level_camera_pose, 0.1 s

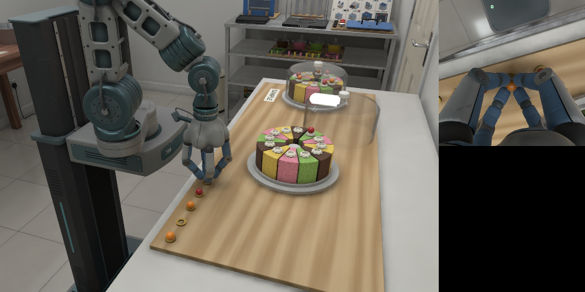R -31 531 804, 0 100 0, 99 0 16, 15, tips 0 -17 157, 16 0 157, 0 17 158, -17 0 158. Base. Camera 574, 0 49 87, 100 0 0
R492633451500600500599500516015t500500500i500500500m500500500r500500500 B500500500

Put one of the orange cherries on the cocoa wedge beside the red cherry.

R495623452500600500599500516000t500502499i497500499m500497498r503500498
